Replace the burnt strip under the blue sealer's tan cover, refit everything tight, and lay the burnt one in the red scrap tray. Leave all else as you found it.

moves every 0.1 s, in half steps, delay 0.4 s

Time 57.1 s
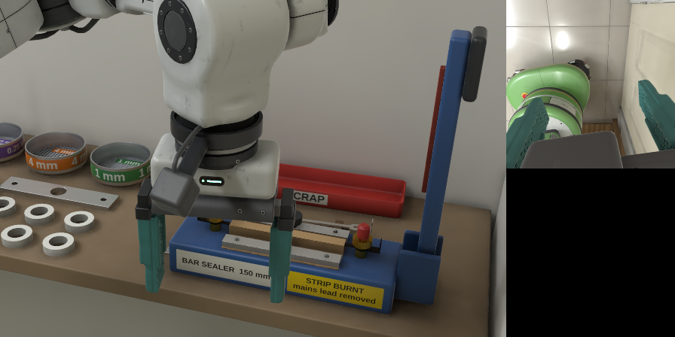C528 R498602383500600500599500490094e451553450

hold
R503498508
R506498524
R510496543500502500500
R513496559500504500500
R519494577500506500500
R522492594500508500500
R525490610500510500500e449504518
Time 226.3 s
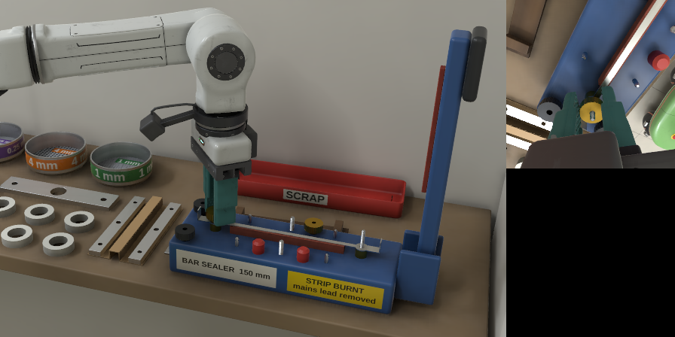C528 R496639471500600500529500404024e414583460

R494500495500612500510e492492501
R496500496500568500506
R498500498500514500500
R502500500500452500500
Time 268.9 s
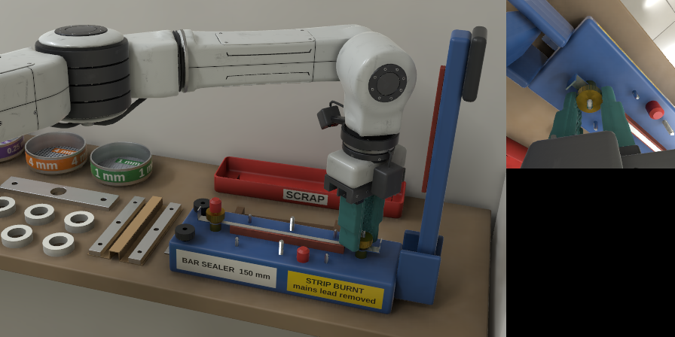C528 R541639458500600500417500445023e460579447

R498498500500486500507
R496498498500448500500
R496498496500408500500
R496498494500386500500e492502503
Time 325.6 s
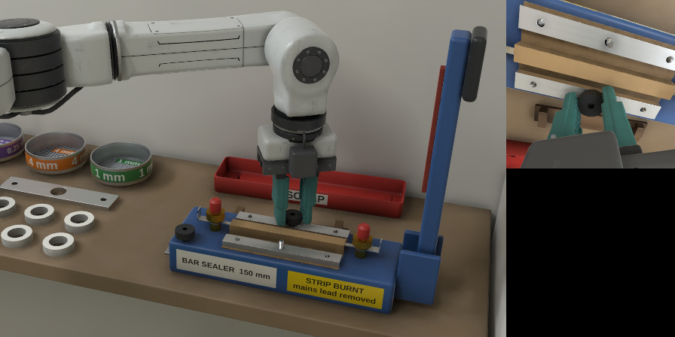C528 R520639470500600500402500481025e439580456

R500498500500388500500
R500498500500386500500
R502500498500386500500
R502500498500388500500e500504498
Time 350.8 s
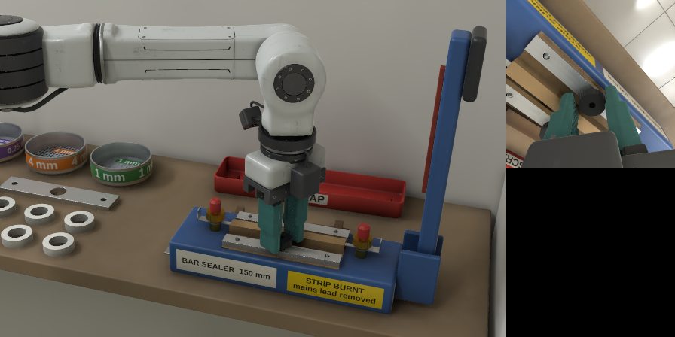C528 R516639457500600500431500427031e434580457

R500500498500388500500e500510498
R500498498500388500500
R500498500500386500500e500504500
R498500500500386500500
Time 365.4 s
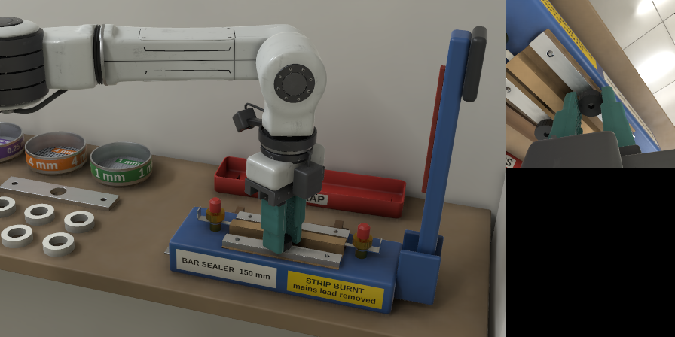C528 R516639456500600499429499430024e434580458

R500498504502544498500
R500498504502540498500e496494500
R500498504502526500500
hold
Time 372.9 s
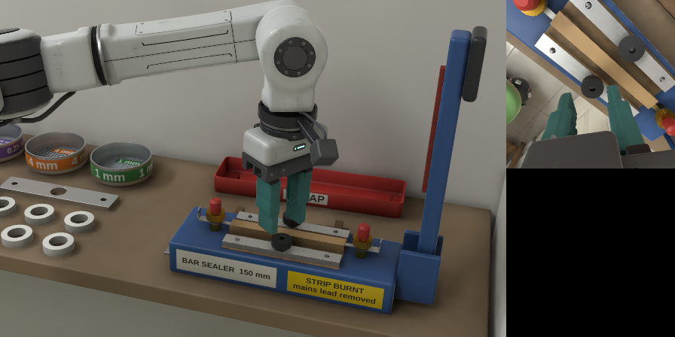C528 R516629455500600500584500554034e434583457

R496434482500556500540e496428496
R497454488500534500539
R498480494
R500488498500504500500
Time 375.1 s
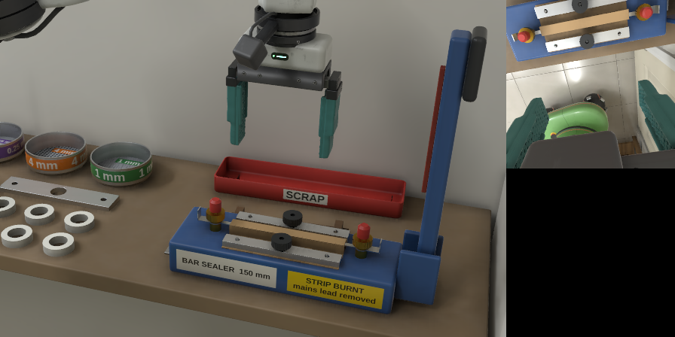C528 R514601449500600500596500472094e434559457

done
